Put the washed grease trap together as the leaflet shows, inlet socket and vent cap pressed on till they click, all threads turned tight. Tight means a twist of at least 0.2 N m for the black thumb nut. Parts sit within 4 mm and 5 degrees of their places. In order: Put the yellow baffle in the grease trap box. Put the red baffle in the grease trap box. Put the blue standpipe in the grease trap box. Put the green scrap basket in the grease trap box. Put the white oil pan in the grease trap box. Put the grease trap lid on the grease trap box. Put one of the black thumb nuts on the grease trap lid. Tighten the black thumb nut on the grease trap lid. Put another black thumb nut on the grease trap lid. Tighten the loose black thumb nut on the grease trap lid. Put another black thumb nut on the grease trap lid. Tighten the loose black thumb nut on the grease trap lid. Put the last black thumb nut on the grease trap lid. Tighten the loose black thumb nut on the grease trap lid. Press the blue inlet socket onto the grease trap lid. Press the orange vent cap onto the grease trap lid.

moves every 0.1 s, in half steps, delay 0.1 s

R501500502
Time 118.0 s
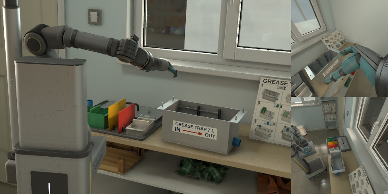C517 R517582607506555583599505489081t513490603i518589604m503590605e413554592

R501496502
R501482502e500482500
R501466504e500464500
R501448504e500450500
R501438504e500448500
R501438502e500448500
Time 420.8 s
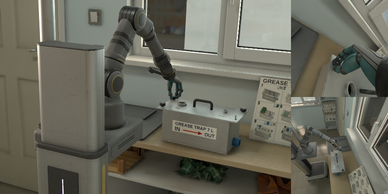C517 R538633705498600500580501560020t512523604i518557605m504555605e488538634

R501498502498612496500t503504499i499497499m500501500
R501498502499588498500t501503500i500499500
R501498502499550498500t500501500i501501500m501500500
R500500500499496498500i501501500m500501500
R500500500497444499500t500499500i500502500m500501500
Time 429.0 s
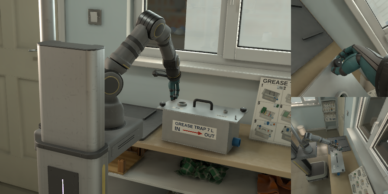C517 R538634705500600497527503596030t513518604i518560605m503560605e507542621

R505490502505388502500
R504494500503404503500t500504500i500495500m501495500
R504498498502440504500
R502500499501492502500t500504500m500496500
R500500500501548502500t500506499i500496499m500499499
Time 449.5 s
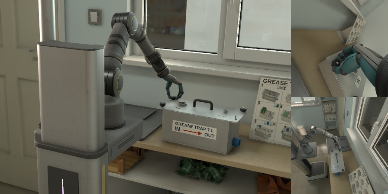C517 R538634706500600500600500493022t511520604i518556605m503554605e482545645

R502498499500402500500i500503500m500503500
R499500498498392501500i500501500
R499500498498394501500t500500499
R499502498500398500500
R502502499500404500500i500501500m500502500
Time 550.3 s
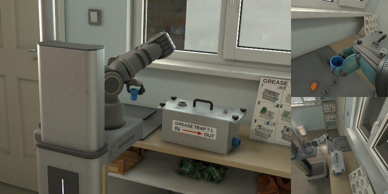C517 R494631717494580560600505503035t513514605i517561606m503562605e518563634

R614468432501544497500e519476430
R614468432503544497500e517480429
R613468435505542496500e515484430
R613468435507538495500e511482425
R613468435507532495500e507484422
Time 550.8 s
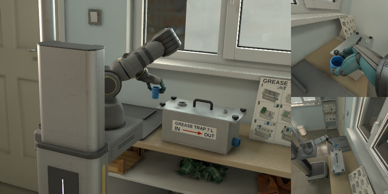C517 R520624701516579560596503471035t513514605i517561606m503562605e522557618

R611468434506526493500e504484420
R608468437506522493500
R592474446504516494500
R574480459502512495500
R543488474501506497500
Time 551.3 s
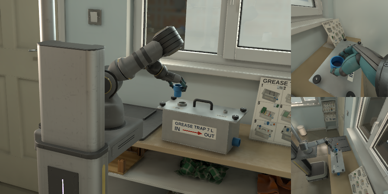C517 R543618687529575559589501454035t513514605i517561606m503562605e522554601

R519494489
R505498498
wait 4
Rt500511498m500494498
R499500503
hold
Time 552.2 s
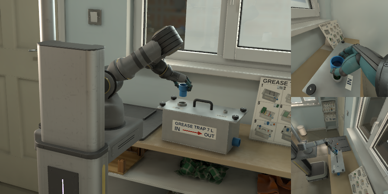C517 R547616685531575559588500453035t513514605i517561606m503562605e521553597

hold
R500500500
hold
R500502500
R500518500
R499534498
R499540498e517524508
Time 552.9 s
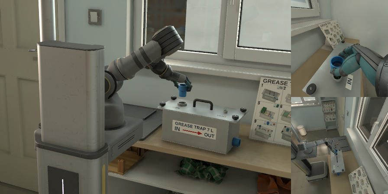C517 R547617685531575559588500453035t513514604i517561606m503562605e521553597

R499534498e519530505
R500526500e519530503
R500520500e514524502
R500514500e509516500
Re506510499
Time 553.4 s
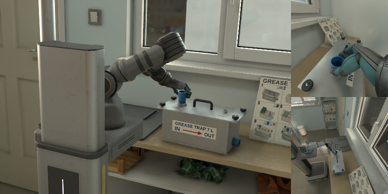C517 R547625685531575559588500453035t513514604i517561606m503562605e525559599

hold
hold
hold
R501506502t500516497i500491498m501494498
R499512503t501527493i500484495m501490497e510518502
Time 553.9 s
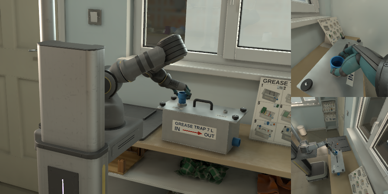C517 R547626684531575559588500453035t513514604i517561606m503562605e526560599

R499518503t503538486i499476491m501486495e513526501
R500518500t504538486m500485495e513528501
R500520500t505539485e510522502
R498522501i500476491m500485495e510522502
R499522503
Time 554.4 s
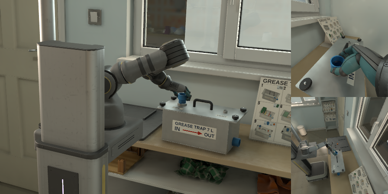C517 R547628685532574559588500453033t514515604i517560605m503562604e528564599

R499520503
hold
hold
R499510503e505512498
R499504503e507516495
R499498503e508520492
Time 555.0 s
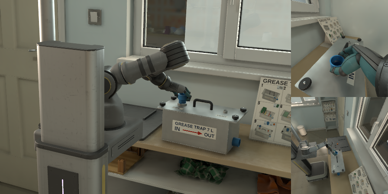C517 R547628684532574559588499453033t515515604i519560605m504561604e528566599

R499494503e508518492
R499492503
hold
R498494501
Rt505538485m501486496
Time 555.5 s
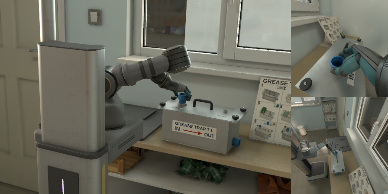C517 R547627685531575558588500453033t513515604i518560605m503562604e530569597

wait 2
R498498501
R498500501t504530491i499481494m501489497
Rt501511498i500493499m500496499
R498500501t500499500i500501500m500501500
Rt500499500i500501500m500501500
Rt500498500i500501500m500501500
Rt500498500i500501500m500502500
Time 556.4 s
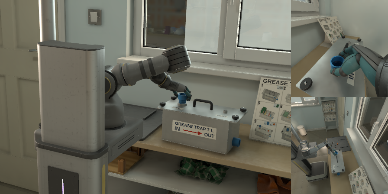C517 R547627685531575559588500453038t513513605i517563605m503564605e530569597

Rt500494500i500505500m500505500
Rt500491500i500512500m500512500
Rm500510500
Rt500496500i500505500m500504500
R500498500t500499500
R498488496
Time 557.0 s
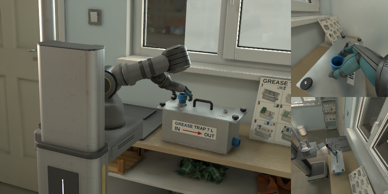C517 R546627685531575559588500453058t512504605i518574606m503575605e530569597

R498474495t500501500
R496460491
R495452489
R495452489
R496456491
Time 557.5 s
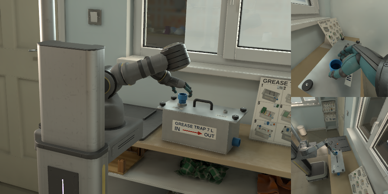C517 R546621683531575559588500453056t512505605i518574606m503574605e528566595

R498470496
R499484498
hold
hold
hold
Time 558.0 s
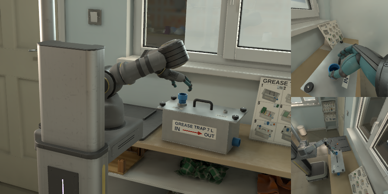C517 R545615682531575559588500453056t512505605i518574606m503574605e527563592

R491488509500498500500t500505500i500496500m501495500
R480478515
R473476523497496499500m500495500e502496523
R466486526497496499500t500504500i500496500m500495500
R448500540497492497500t500504500i500496500
R429510553496490495500t500503500i500499500m500499500
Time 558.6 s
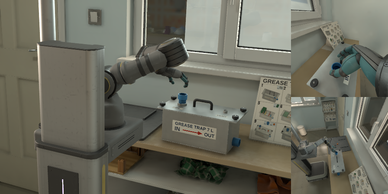C517 R541612685530575559589500455046t513510605i517569606m503568605e527563596

R413520565497484493500t501515498i500491499m500495499
R403528571498478490500t500503500i500497500m500499500e488506602
R399534573498472486500t500498500i500499500e482510604
R397536574496466482500i500503500e475512603
R401536572497462479500m500501500e470512596
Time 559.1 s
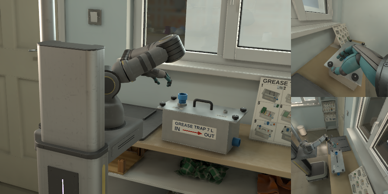C517 R522617700527575561594493467034t513517604i517564605m504564605e525563616

R403536571497460479500
R404538571498458481500
R404538571497458484500
R405542568495456489500
R407550567494456496500e469534558
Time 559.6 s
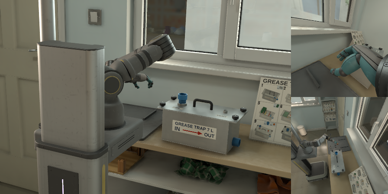C517 R500625716520573566597477496040t513513604i517565605m504565605e518565636

R415564564494462507500
R424578560493470518500
R440594548493478529500
R457604536493484534500
R475596522494490531500
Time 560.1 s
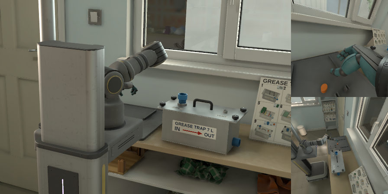C517 R481640731498576565596483523040t513513604i517565605m504565605e512575648

R490578511495492524500
R497548503
R503524501499498507500
hold
hold
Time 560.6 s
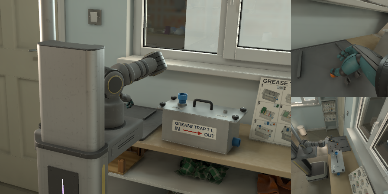C517 R477656734482576562596499529040t513513604i517566605m504565605e512584650

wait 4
R502498499
hold
hold
R497518503e496520506
R495538509
R494558511
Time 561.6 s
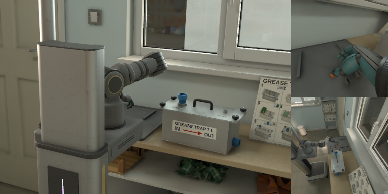C517 R477656734482576562596500529040t513513604i517566605m504565605e512585650

R494564511
R497558508
R498544505
R501524502
hold
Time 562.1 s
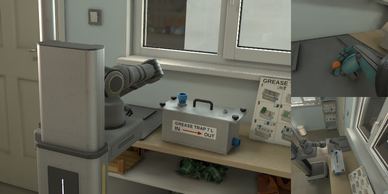C517 R476669736482576562596500529040t513513604i517566605m504565605e509593653

R502502499
Rt500503500i500497500m500498500
Rt500505500i500495500m500495500
Rt500505500
Rt500505500i500495500m500495500
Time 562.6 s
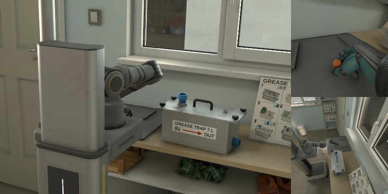C517 R476671736482576562596500529033t513516604i517562605m504562605e508594654

Rt500504500i500495500m500495500
Rt500504500i500495500m500495500
Rt500504500i500495500m500495500
Rt500504500i500495500m500495500
Rt500501500i500499500m499500500
Rt500505499i500498499m500500499
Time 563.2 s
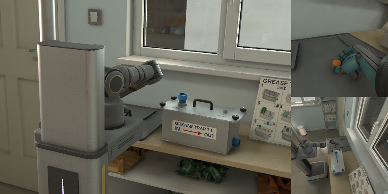C517 R476671736482576562596500529022t513521605i518555606m504555606e508594654

Rt500506498i500498499m500500499
Rt500507498i500496499m500497499
Rt500506499i500495499
hold
hold
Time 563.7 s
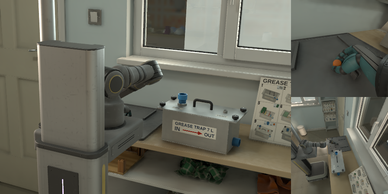C517 R476671736482576562596500529021t513522604i518555605m503555605e508594654

Ri500497499
R502496499t500505499m501498500
R502474499
R502446499
R502412499
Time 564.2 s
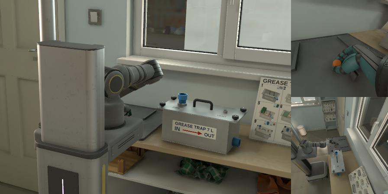C517 R476668736482576562596500529021t513521605i518555605m504555605e509593653

R504390498499498498500e521436478
R515376494499494494500e525426467
R524374485501490487500e527422457
R540384478502482479500t501506499
R553398477502476471500t501507499
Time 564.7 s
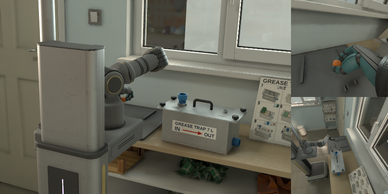C517 R479643735483577561594495532021t513521605i518555605m504555606e513579648

R568416485503472466500
R579430496504472465500
R598446498501478467500m500497499
R611456495500484471500
R621464482497498479500
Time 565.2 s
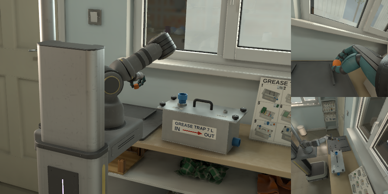C517 R496627732491580560582472550021t513522605i518555605m504555606e519563633

R623470467495510489500
R622472459496522495500
R620474454497526499500
R617474448497528499500
R617474444497528499500
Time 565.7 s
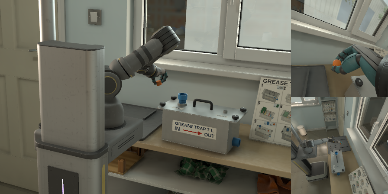C517 R523620724503582558585467542021t513522605i518555605m504555606e521556618

R615476438497528497500
R611476436498526496500
R609476430498526496500
R605476425501526497500
R603474422501528497500
